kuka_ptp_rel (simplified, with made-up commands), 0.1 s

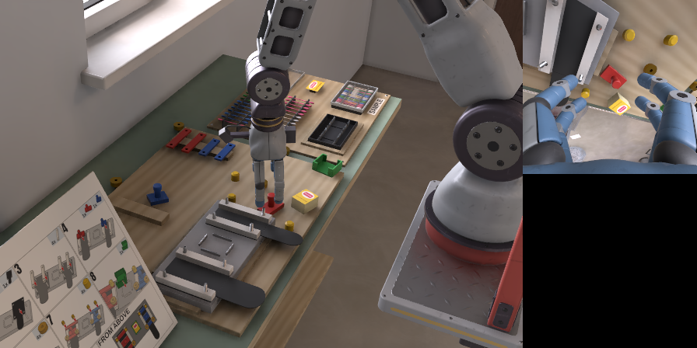R joints 7 36 130 -36 15 90, 660 -86 94, -1 -15 -99, 46 -88 13, 80, tips 18 -51 147, 18 45 147, -18 46 147, -18 -44 147. Torso joints 462. Camera 245 1003 899, 30 -77 -56, -91 -40 6

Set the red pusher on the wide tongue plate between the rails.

PTP_REL {A1 1.72, A2 -0.15, A3 0.38, A4 6.95, A5 -0.87, A6 0.43}
GRIP(62.5)
SET_thumb({thumb_x 0.0, thumb_y 2.6, thumb_z 0.0})
SET_index({index_x 0.0, index_y -3.7, index_z 0.0})
SET_middle({middle_x 0.0, middle_y -3.8, middle_z 0.0})
SET_ring({ring_x 0.0, ring_y 3.8, ring_z 0.0})
